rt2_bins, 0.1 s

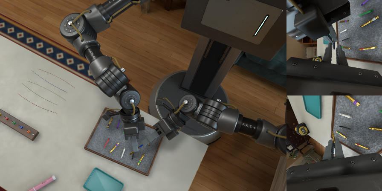R 586 -149 88, 48 39 -79, -73 -32 -60, 6. L 557 -119 106, 67 -47 -57, -53 23 -82, 13. Camera 826 -57 1033, -42 -14 -90, -41 91 5

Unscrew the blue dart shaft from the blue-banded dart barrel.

0 128 128 128 128 128 128 255 129 127 127 128 128 128 225
